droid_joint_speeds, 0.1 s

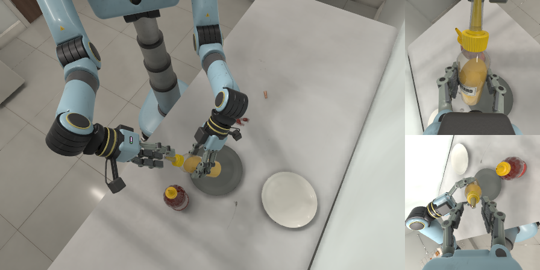R joints 59 -10 55 34 -98 -160, 655 4 1059, 11 65 -76, 0 -76 -65, 40. L joints 42 -5 70 29 -82 -77, 674 72 963, 41 -56 -72, -91 -24 -33, 52. Torso joints 484. Camera 857 77 1612, -40 6 -92, 22 97 -3

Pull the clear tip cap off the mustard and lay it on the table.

[0.06, -0.03, -0.24, -0.03, 0.17, -0.08, 0.73, 0.00, 0.00, -0.01, 0.00, 0.00, 0.00, 0.60, 0.000]
